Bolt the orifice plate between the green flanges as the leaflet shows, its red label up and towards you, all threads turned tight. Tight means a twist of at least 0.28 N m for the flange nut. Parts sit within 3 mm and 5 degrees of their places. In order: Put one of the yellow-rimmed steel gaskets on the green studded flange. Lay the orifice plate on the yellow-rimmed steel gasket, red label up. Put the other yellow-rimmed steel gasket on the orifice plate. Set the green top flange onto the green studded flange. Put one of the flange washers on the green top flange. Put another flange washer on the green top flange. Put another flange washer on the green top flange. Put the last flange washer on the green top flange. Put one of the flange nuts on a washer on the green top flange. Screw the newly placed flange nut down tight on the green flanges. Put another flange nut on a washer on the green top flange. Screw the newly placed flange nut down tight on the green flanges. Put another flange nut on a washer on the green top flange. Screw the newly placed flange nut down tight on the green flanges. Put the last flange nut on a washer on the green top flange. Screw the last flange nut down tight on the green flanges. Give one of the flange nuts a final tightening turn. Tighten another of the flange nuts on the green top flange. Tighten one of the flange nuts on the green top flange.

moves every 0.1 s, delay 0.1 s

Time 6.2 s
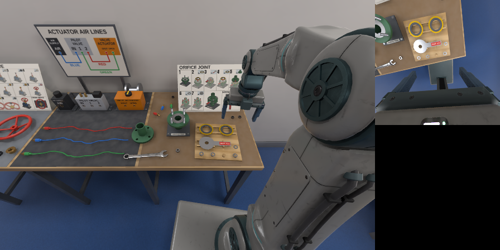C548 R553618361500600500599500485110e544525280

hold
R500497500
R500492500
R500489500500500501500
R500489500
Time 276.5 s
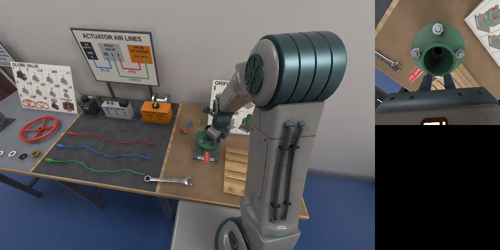C548 R536659360500600500567500574026e537533303

R501500500500465500500
R500500500
hold
hold
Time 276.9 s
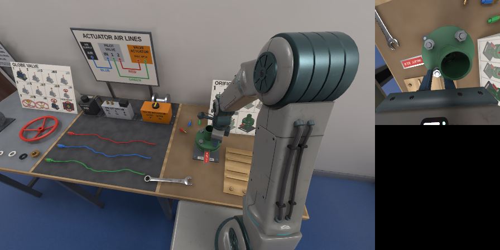C548 R536659360500600500531500595026e540533303

R500500500500523500474
R500500500500546500500
R500500500500557500500
R500500500500558500500
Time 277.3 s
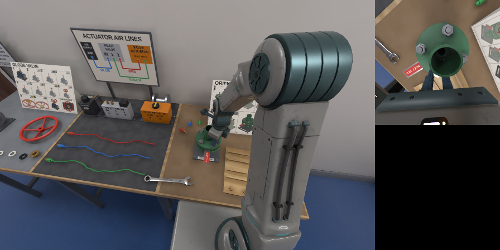C548 R536659360500600500567500574019e539533303

R500500500500558500500e483501498
R500500500500550500508
R500500500500511500500
R500500500500469500500
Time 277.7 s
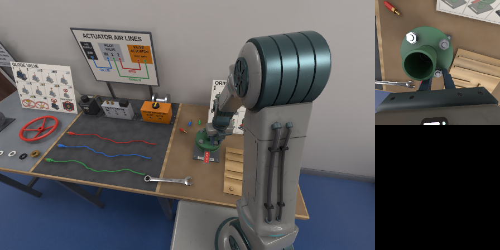C548 R536659360500600500599500510026e533533302

R501500500500447500500
R500500500500442500500
R500500500500442500500
R500500500501450500474
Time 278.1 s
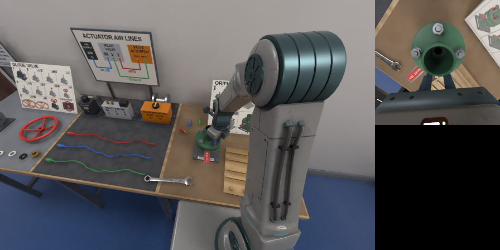C548 R536659360500600500567500574026e537533303

R500500500500489500500
R500500500500531500500
R500500500500553500500
R500500500500558500500
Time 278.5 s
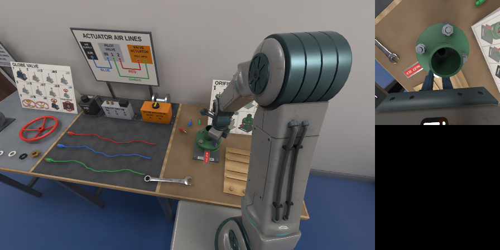C548 R536659360500600500567500574018e538533303

R500500500500558500500
R500500500500550500510
R500500500500512500508e494501500
R500500500500470500500
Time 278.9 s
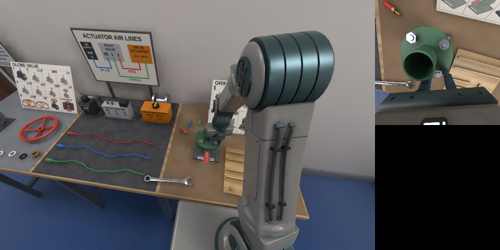C548 R536659360500600500600500510028e533533302

R501500500500447500500
R501499500500442500500
R500500500500442500500
R500500500500449500474
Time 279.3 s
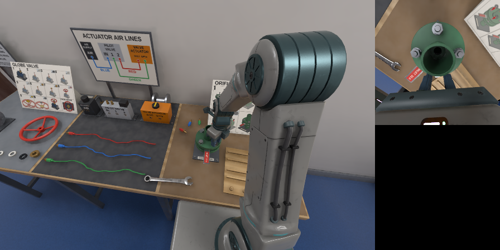C548 R536659360500600500567500574026e537533303

R500500500500488500500
R500500500500531500500
R500500500500554500500
R500500500500558500500
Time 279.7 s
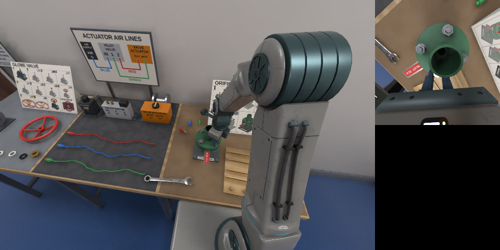C548 R536659360500600500567500574018e538533303

R500500500500558500500
R500500500500550500510e485501499
R500500500500512500508
R500500500500469500500
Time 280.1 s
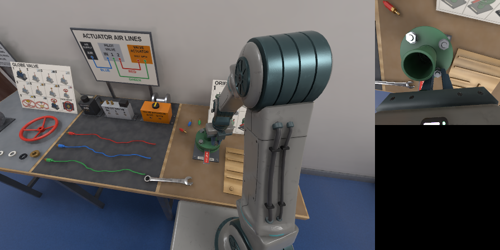C548 R536659360500600500599500510018e533533302

R500500500500446500500
R500500500500442500500
R500500500500442500500
R500500500500450500474
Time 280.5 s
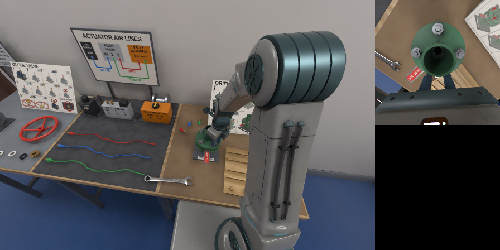C548 R536660360500600500567500574026e537533303

R500500500500489500500
R500500500500531500500
R500500500500553500500
R500500500500558500500
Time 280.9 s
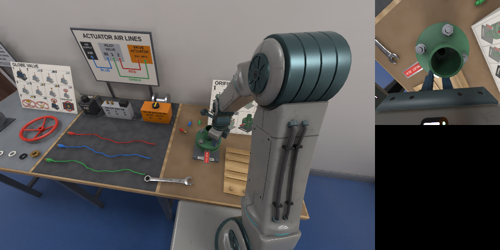C548 R536660360500600500567500574018e538533303

R500500500500558500500
R500500500500550500510e485501499
R500500500500511500508
R500500500500469500500
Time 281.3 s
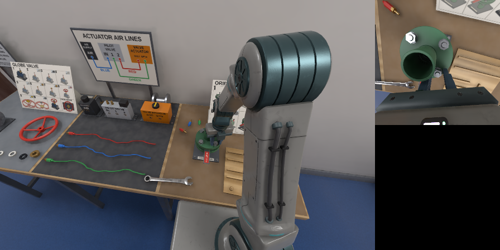C548 R536660360500600500600500510028e533533303

R501499500500447500500
R500499500500443500500
R500500500500442500500
R500500500500449500474
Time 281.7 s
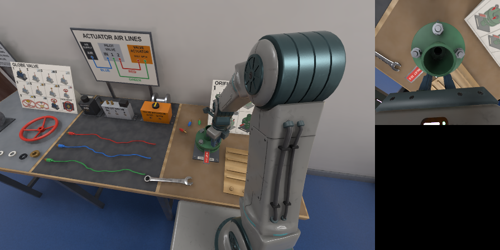C548 R536660360500600500567500574026e537533303

R500500500500488500500
R500500500500531500500
R500500500500554500500
R500500500500558500500
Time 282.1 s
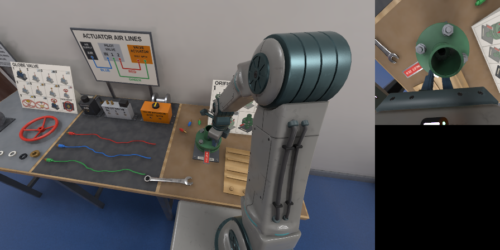C548 R536660360500600500567500574018e538533303

R500500500500558500500
R500500500500550500510e485502499
R500500500500512500508
R500500500500469500500
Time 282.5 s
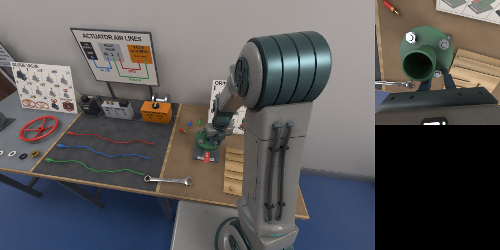C548 R536660360500600500599500510028e533533303

R501500500500447500500
R500500500500442500500
R499500500500442500500
R500500500500446500500
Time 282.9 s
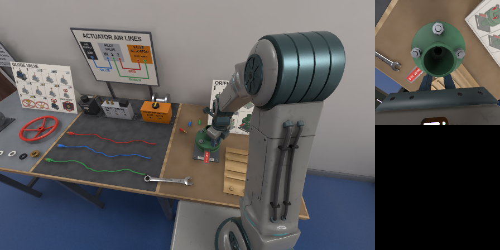C548 R536660360500600500567500574026e537533303

R501500500500466500500
R501499500500487500500
hold
R500500500
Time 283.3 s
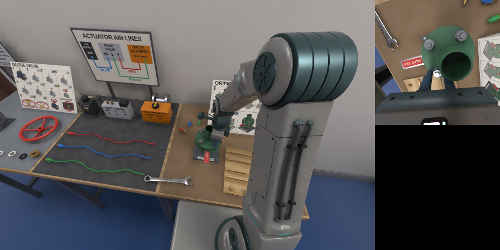C548 R536659360500600500531500595026e540533303

R500501500500504500474
R499500500500523500500
R499500500500544500500
R500500501500556500500
